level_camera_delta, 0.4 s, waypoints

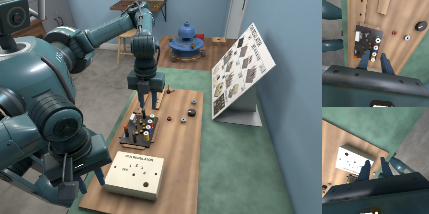R -168 406 214, 0 100 1, -88 0 -47, 30. L -55 420 506, -1 100 -1, 98 1 -20, 32. Base. Camera 548, -2 65 76, 100 3 0

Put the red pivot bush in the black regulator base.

R500500500 L566552540500500500500 B500500500
